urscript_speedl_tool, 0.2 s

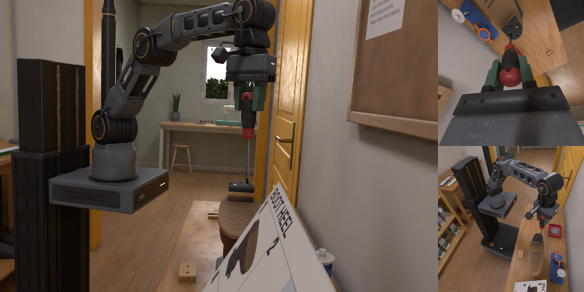R 67 18 767, 2 100 -1, -85 2 53, 31. Base. Camera 390, 1 14 99, 100 -5 0

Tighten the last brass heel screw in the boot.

speedl(in_tool([-0.008, 0.000, 0.001, 0.02, 0.02, 2.02]), a=5)
rq_move(197)
set_base([0.000, 0.000, 0.00])
